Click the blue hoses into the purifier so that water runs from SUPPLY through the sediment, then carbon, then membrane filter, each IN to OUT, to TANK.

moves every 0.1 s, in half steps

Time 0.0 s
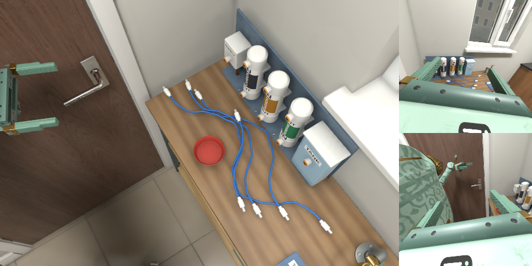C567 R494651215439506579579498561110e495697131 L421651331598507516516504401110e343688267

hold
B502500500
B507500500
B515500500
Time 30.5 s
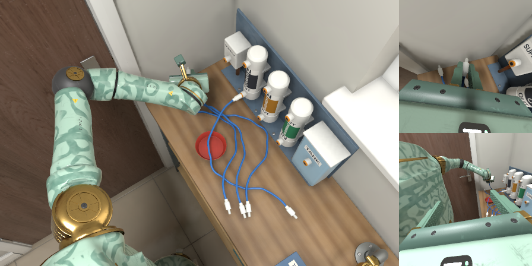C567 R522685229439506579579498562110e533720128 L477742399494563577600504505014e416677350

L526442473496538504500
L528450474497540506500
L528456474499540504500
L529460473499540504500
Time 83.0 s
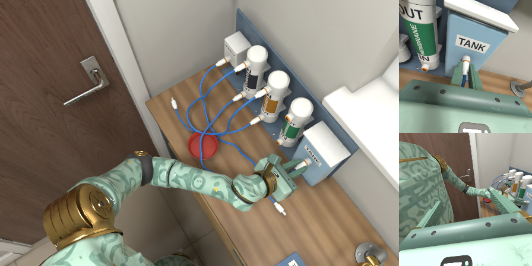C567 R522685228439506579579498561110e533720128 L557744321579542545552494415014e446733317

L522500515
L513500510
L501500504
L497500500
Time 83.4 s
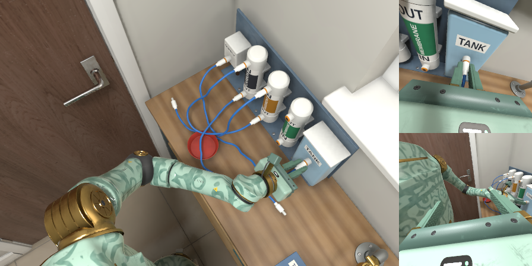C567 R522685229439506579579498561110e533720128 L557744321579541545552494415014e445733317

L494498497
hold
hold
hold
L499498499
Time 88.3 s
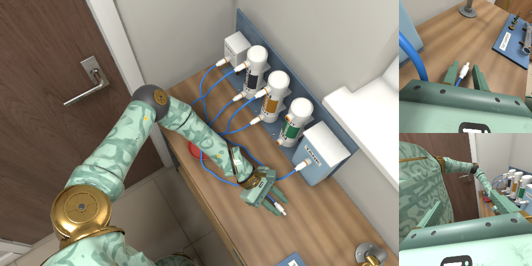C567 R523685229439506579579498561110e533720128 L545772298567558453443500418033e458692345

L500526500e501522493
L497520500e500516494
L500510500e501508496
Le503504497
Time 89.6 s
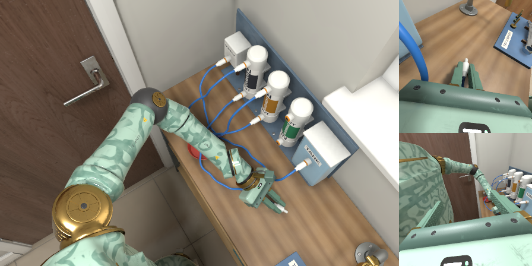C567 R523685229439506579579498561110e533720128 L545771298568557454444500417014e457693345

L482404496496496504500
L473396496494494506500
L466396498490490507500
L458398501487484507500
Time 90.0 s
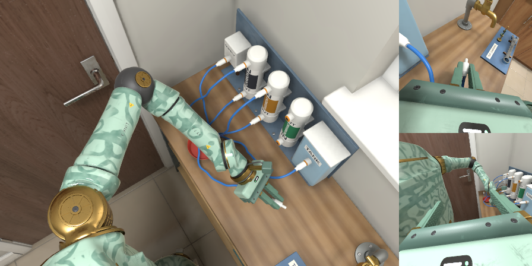C567 R523685229439506579579498561110e533720128 L540751298568558455448495415014e450678350

L451398505485480510500e431436514
L448404511485476510500
L449412515483472509500
L454422522485468507500
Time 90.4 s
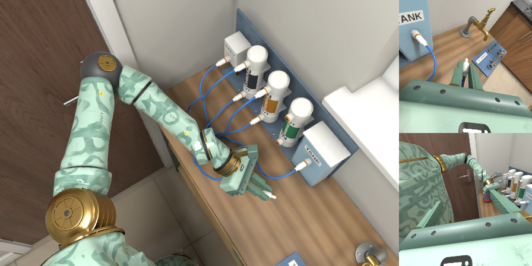C567 R523685229439506579579498561110e533720128 L530731300572557461465482408014e433667352

L458436529486464506500
L467452535490464504500
L475466540493462502500
L484478546497462500500
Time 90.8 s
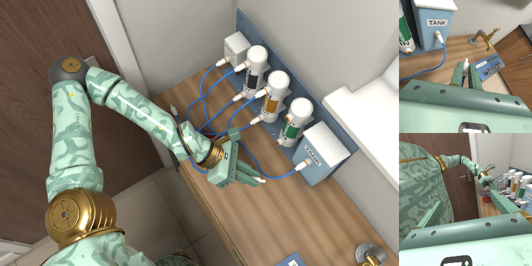C567 R522685229439506579579498561110e533720128 L522721307579557476490474404014e417669350

L491492553500460500500
L501504557504462501500
L510518559508462500500
L518532562513462501500
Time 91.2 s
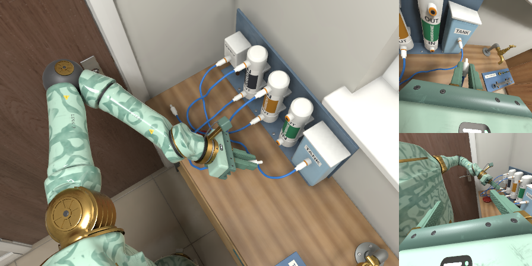C567 R522685229439506579579498561110e533720128 L522721318582557500516476404014e415670350

L525544563516464504500
L532558564517466505500
L537574563519468507500
L536588557519472507500
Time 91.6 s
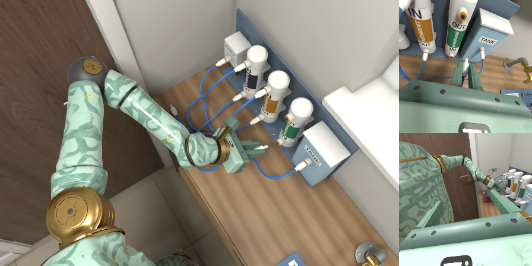C567 R522685229439506579579498561110e533720128 L528733332577558526540488409014e429672352

L536596549516478507500
L532598539513484507500
L525598529509488505500
L516590518507494504500
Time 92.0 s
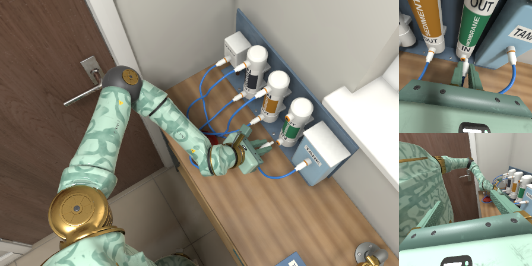C567 R523685229439506579579498561110e534720128 L535752341571557541551498414014e445681350

L510572510503498503500
L504546504
L501522501
hold
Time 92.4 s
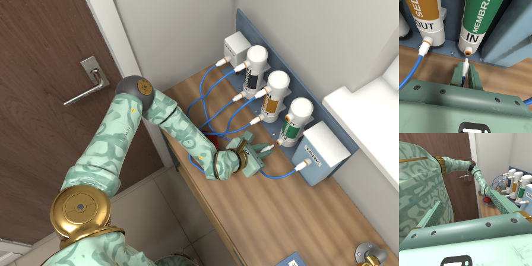C567 R523685229439506579579498561110e534720128 L537763342570557543552500414014e450687348

L499500499
hold
hold
L507498504
L516498507500498500500
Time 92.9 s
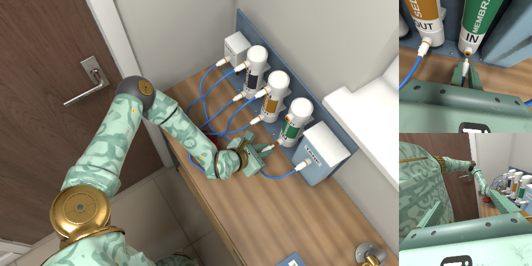C567 R522685229439506579579498561110e533720128 L538763343570557542552500414014e450687348

L516498507
L511500505
L509498505
L509498505
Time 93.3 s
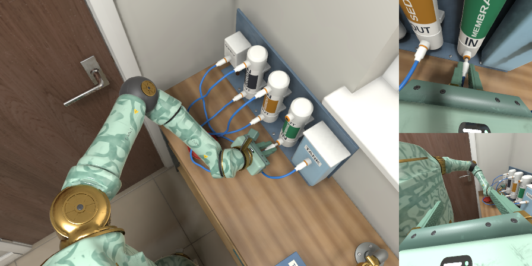C567 R522685229439506579579498561110e533720128 L540763344570558543552500415014e452687348

hold
hold
L504498504
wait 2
L500498500
L494498497
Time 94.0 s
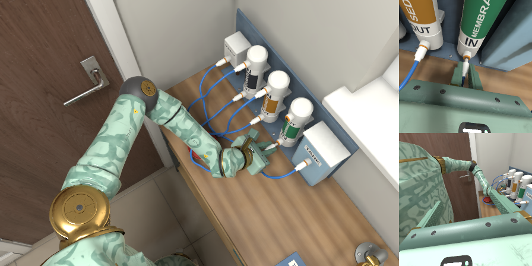C567 R522685229439506579579498561110e533720128 L540763344570558543552500415014e452687348

L491498495
L493496499
L501496501
L506498503
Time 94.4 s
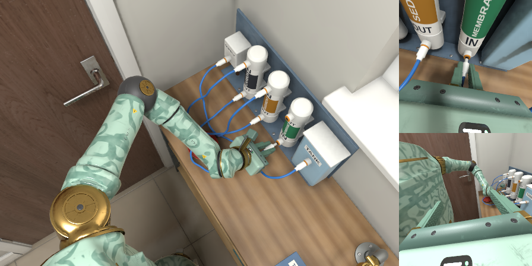C567 R522685229439506579579498561110e533720128 L540763343570557543552500415014e452687348

L507500504
L507500504
hold
L501498501
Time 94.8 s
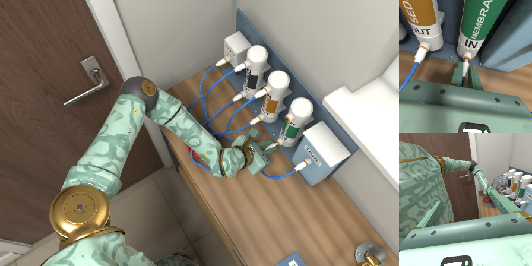C567 R522685229439506579579498561110e533720128 L541763344570557543552500415014e452687348

L501498501
hold
L501498501
L509498505
L517498511e517494497
L523498514
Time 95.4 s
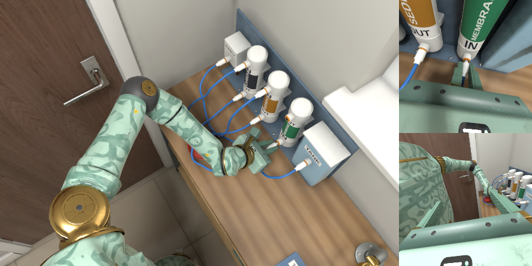C567 R522685229439506579579498561110e533720128 L542763345570558543552500415014e454686348

L524500515
L526500516
L527500518
L526500516
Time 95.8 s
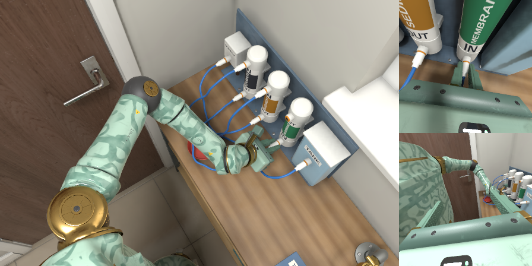C567 R522685228439506579579498561110e533720128 L543763346569559542552500415014e455686347

L520498514
L511498508
L503498503503500497500
L499498499
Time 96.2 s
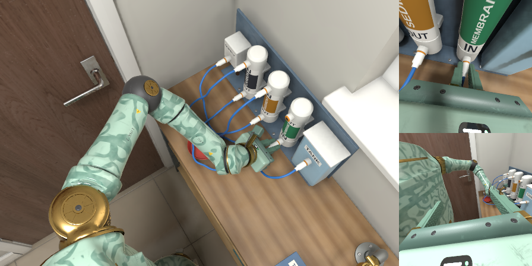C567 R522685229439506579579498561110e533720128 L543763346569558543552500415014e455686348

L496498496
L496498496
hold
hold
L499498499
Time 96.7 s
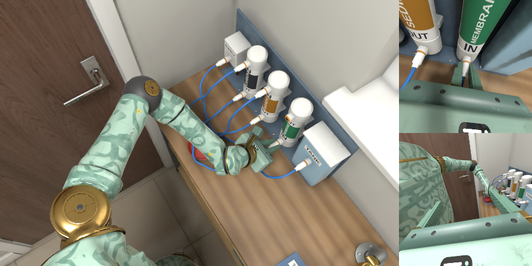C567 R523685229439506579579498561110e533720128 L543763346570557543552501415014e454686348

hold
hold
hold
L499498499
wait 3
L499498499500500500530
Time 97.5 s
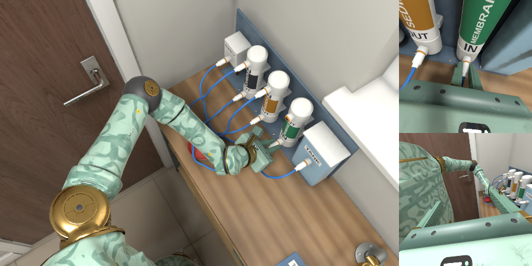C567 R523685229439506579579498561110e533720128 L543763346570557543552500415014e454686348

hold
hold
L499500501
L493498499
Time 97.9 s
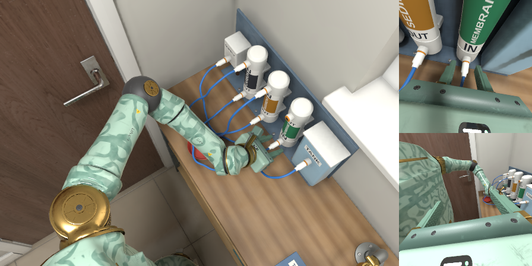C567 R523685229439506579579498561110e533720128 L543763346570557543552500415044e454686348

L473488488501498501500
L449478478501494504500
L422472477502484507500
L403472482503476511500
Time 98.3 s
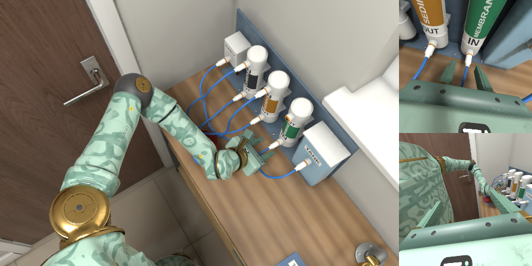C567 R523685229439506579579498561110e533720128 L533759342566559547557502418044e448685349

L391478489503470514500
L390484497503466514500e462498505
L393488505502462513500e466498503
L396492511500460511500e468500502
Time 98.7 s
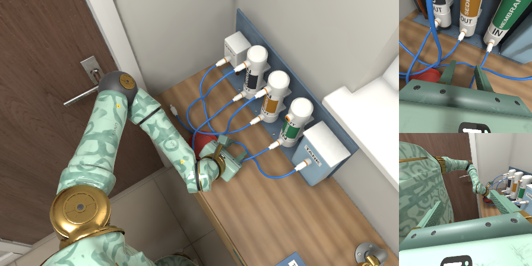C567 R523685229439506579579498561110e533720128 L511755341548563561574509433044e439684350

L401496516499460510500
L403500520499460507500
L404502525497460506500
L407504527499460504500
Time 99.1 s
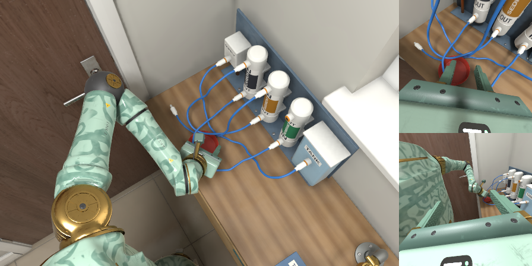C567 R523685229439506579579498561110e533720128 L491755345526567570589512456044e431684351

L413506533499460501500
L416508538499460501500
L420510543499460499500
L424512544500460497500
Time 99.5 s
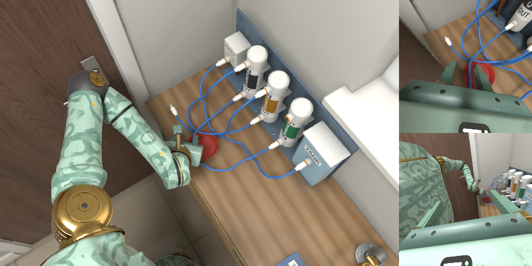C567 R523685229439506579579498561110e533720128 L473757352505568573598512482044e422682350

L430516549501460496500
L437518556503462494500
L446522565504462493500
L459526572505464491500
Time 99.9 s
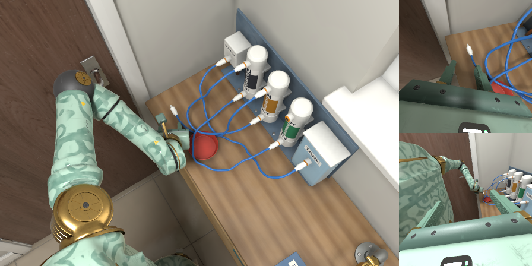C567 R522685229439506579579498561110e533720128 L460761364488567574599507510044e415680349

L483530578507468490500
L504532579507474490500
L522528563504484493500e538512506
L529518539503494497500
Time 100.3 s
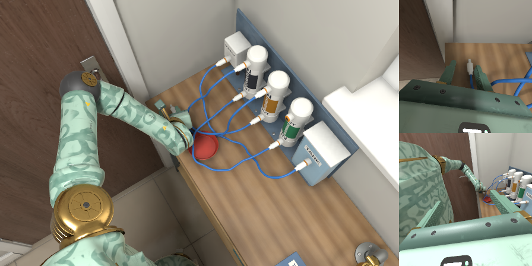C567 R523685229439506579579498561110e533720128 L459767379478565573596500529044e420682350

L522508518
L507502504500500500500
hold
hold
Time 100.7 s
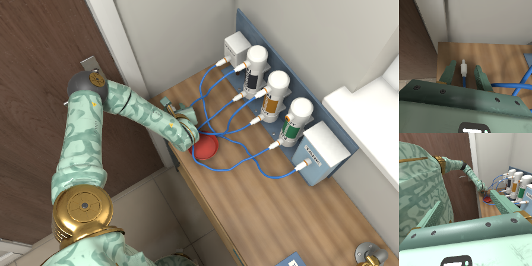C567 R522685229439506579579498561110e533720128 L462768382477564573596500530044e423683350

hold
hold
L499500499500500500488
L496502501
L493504504
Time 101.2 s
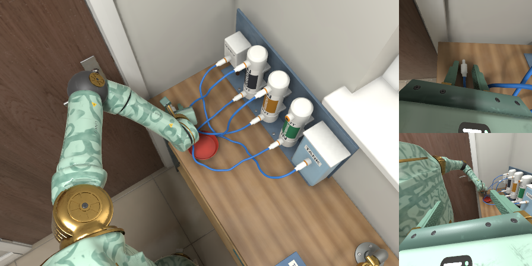C567 R523685229439506579579498561110e533720128 L462769382477564573596500530032e423683350

L494516503
L497526500
L500526500
L500518500
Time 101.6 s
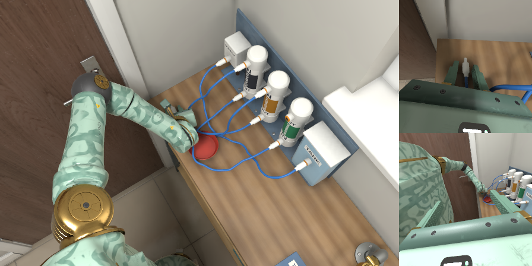C567 R523685229439506579579498561110e533720128 L461773383477564573596500530032e424685350

L499510499
hold
hold
hold
L500502500500500500468
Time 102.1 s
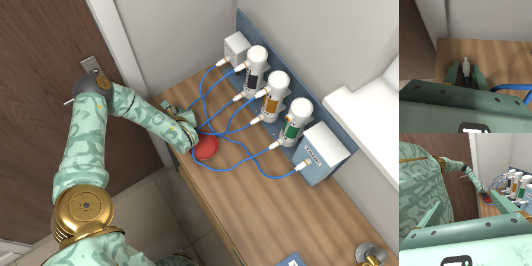C567 R523685229439506579579498561110e533720128 L461774383477564574596500529032e425685350

hold
L500502500
L500502500499500499500
L504490507
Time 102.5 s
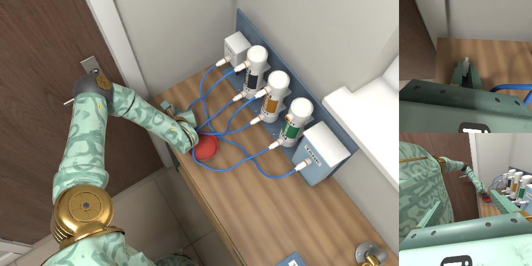C567 R522685229439506579579498561110e533720128 L461774382477564573596500530014e425685350

L515466520
L523438531500504497500
L530414532501508493500
L534402528503514489500
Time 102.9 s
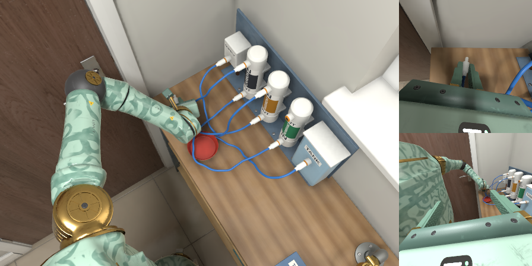C567 R523685229439506579579498561110e533720128 L465763387481565574596498527014e420680350

L539394520504520487500
L543394508503524486500
L545394496501528484500
L549400483501532484500
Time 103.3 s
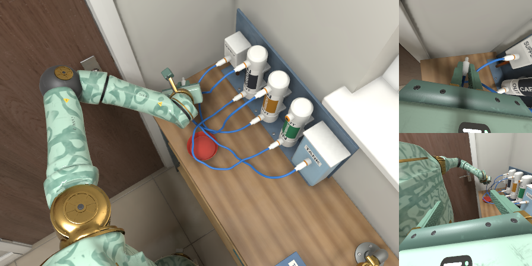C567 R523685229439506579579498561110e533720128 L474741389500565576599488511014e409673348

L550410474501536484500
L552420464498538487500
L553428457498538490500
L556438448498538493500
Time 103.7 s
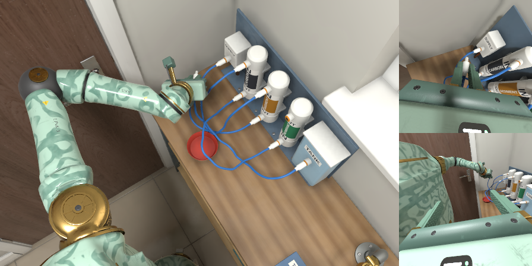C567 R522685229439506579579498561110e533720128 L485724382525564572597479485014e401669345

L558448442499538496500
L558460442499538499500
L562468438500540500500
L562476435501540501500
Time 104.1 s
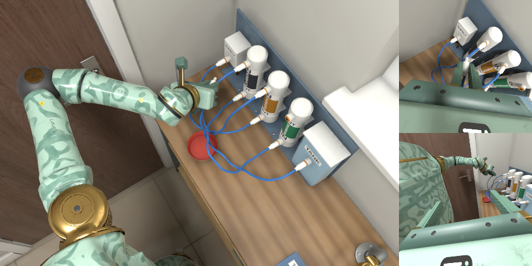C567 R522685229439506579579498561110e533720128 L497715370545564562589478459014e402669345

L564484434503538506500
L567492434506538508500
L569500434509536508500
L572506434510536510500e568506521
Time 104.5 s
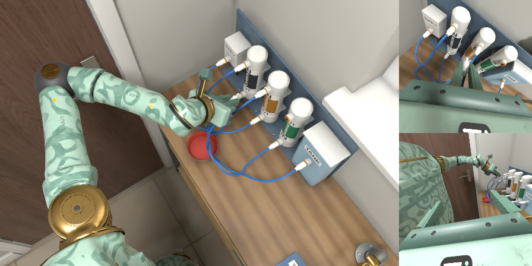C567 R522685229439506579579498561110e533720128 L512713356557565551575485436014e411671349

L572512436513534510500e577502518
L578518442516532510500
L580526449516530510500
L574524463514524508500
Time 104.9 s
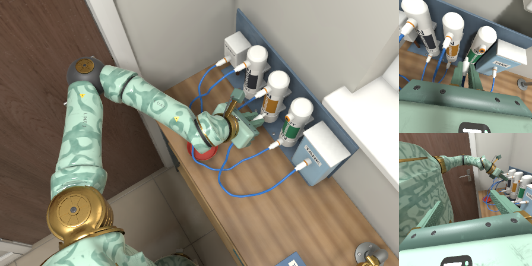C567 R522685229439506579579498561110e533720128 L528717344563564544559498419014e429672352

L563516483509516505500
L541508498506508503500
hold
L503500500
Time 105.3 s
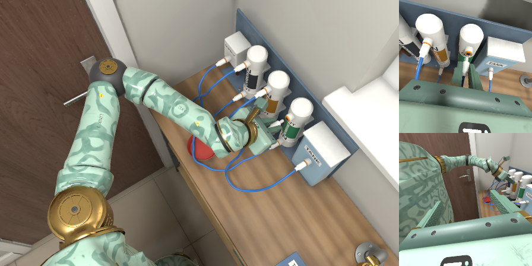C567 R523685229439506579579498561110e533720128 L537719342564564542552505415014e438673352

hold
hold
hold
hold
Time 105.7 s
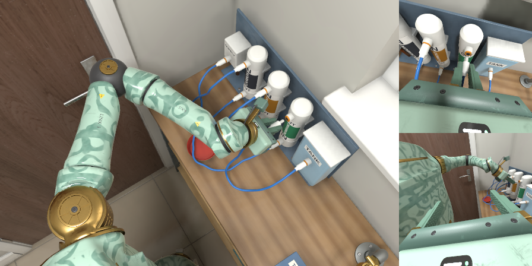C567 R523685229439506579579498561110e533720128 L538719342564564543552504415014e439674352

hold
hold
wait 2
L504500501
L509502503
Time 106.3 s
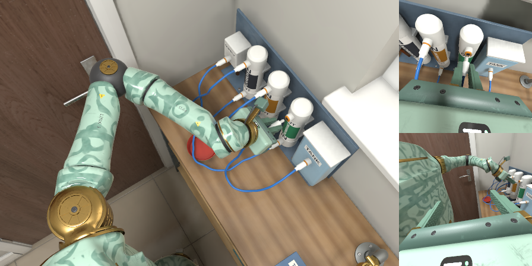C567 R522685229439506579579498561110e533720128 L538719343564564543552504415014e439674352

L510502504
L510500504
L510498504
L510498504
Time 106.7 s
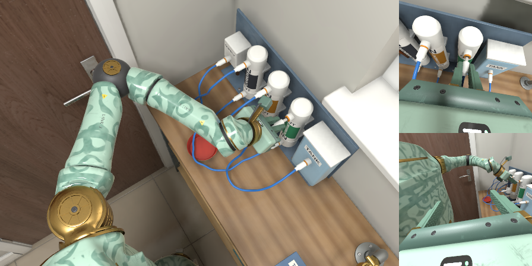C567 R522685229439506579579498561110e533720128 L540719344564564543552504415014e440674352

hold
hold
hold
L504500504
L507500504
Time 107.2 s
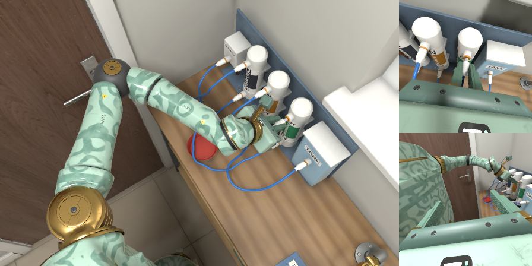C567 R522685229439506579579498561110e533720128 L541719344564564542552504415014e441674352

hold
hold
L511502508
L519502512
L523502514
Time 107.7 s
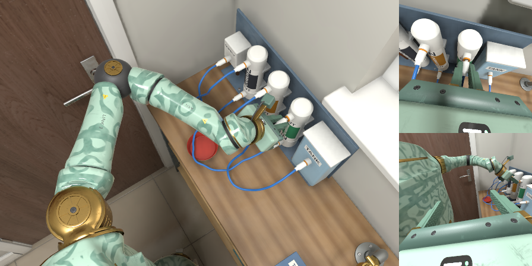C567 R522685228439506579579498561110e533720128 L542719345564564542552504415014e442674352

L524502515
L527502518
L529502519500500497500
hold
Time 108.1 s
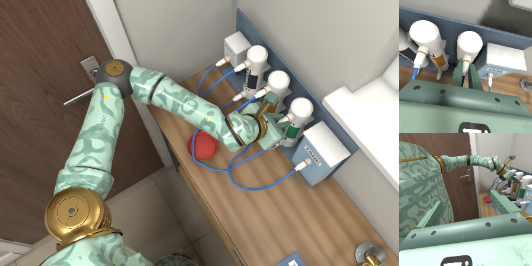C567 R522685228439506579579498561110e533720128 L543719345563565542552504415014e443674351

L520502514
L513502510
L503502503
L499502499
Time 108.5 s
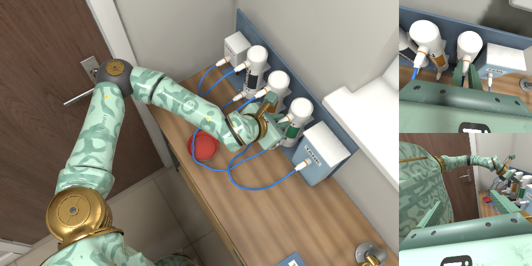C567 R522685228439506579579498561110e533720128 L543719345563565542553504415014e443674352

L496502496
hold
hold
L499498499500500500500
hold
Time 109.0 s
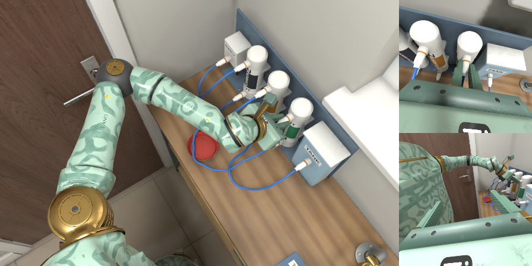C567 R523685229439506579579498561110e533720128 L543719345564564542552504415014e442674352

hold
hold
L499498499
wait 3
L497498500500500500519
hold
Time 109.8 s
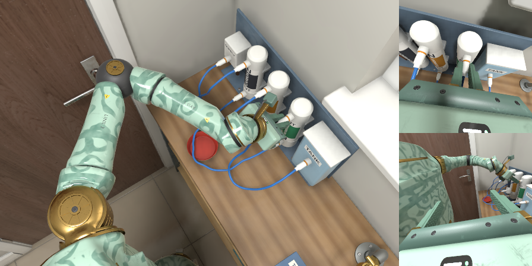C567 R523685229439506579579498561110e533720128 L543719345564564542552504415028e442674352

hold
hold
hold
L490494493
L476482485
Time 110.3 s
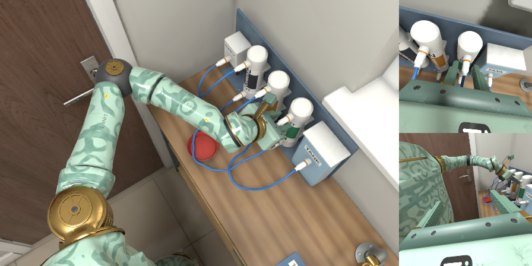C567 R523685229439506579579498561110e533720128 L542719345564564542552504415033e442674352

L460470475500502500500
L450462468
L443462467
L443468467
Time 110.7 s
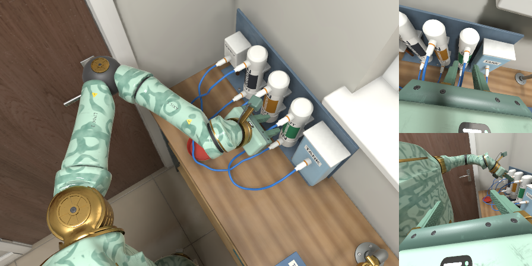C567 R523685229439506579579498561110e533720128 L532712339565564542552504414033e434671352

L451476473
L461484477
L476492485
L489496495
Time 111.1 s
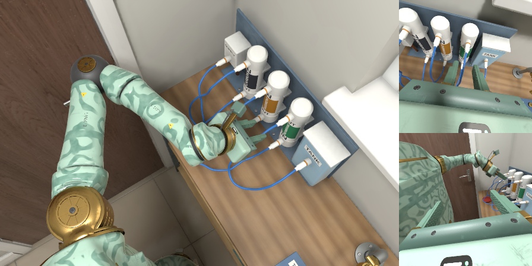C567 R522685229439506579579498561110e533720128 L524708334565564542552504414033e429670352

L497498500
hold
hold
hold
